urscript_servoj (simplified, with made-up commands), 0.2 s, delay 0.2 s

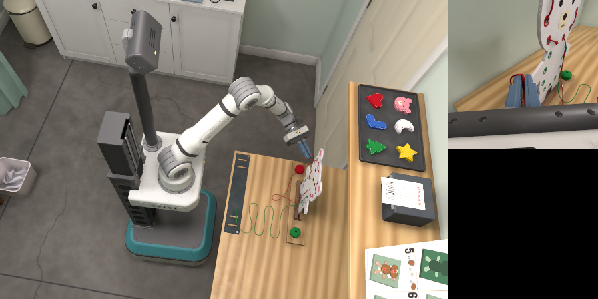R joints -36 42 104 -83 80 140, 622 136 205, 57 -79 -22, -80 -59 8, 4. Torso joints 474. Base. Camera 239 -630 1615, 1 47 -89, 99 11 7
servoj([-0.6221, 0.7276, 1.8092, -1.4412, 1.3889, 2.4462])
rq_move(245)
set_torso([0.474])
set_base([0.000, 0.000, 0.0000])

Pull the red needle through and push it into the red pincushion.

servoj([-0.6181, 0.8871, 1.7653, -1.5106, 1.4051, 2.6396])
rq_move(255)
set_base([0.000, 0.000, 0.0004])
